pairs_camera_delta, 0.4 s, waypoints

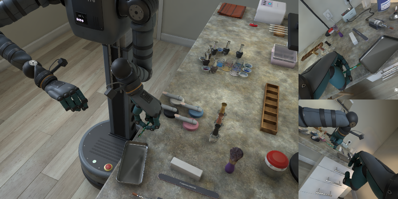R -226 42 824, 44 84 31, 71 -12 -70, 8, tips 17 31 106, 18 64 108, 6 44 74, -10 40 66, -21 39 59. L -9 98 822, -7 80 59, -92 -29 27, 0, tips 17 -38 106, 19 -53 108, 7 -45 63, -10 -43 56, -22 -42 51. Camera 639, 4 -76 -65

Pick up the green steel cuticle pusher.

R: position x=+0 y=+0 z=+0 grip=-1 thumb thumb_x=+0 thumb_y=+0 thumb_z=+0 index index_x=+0 index_y=+0 index_z=+0 middle middle_x=+0 middle_y=+0 middle_z=+0 ring ring_x=+0 ring_y=+0 ring_z=+0 little little_x=+0 little_y=+0 little_z=+0 | L: position x=-2 y=+2 z=+24 rotation rx=+0.0 ry=-2.8 rz=-2.3 grip=+1 thumb thumb_x=+3 thumb_y=-21 thumb_z=-14 index index_x=+5 index_y=+20 index_z=-15 middle middle_x=+0 middle_y=+0 middle_z=+0 ring ring_x=+0 ring_y=+1 ring_z=+0 little little_x=+1 little_y=+1 little_z=+0
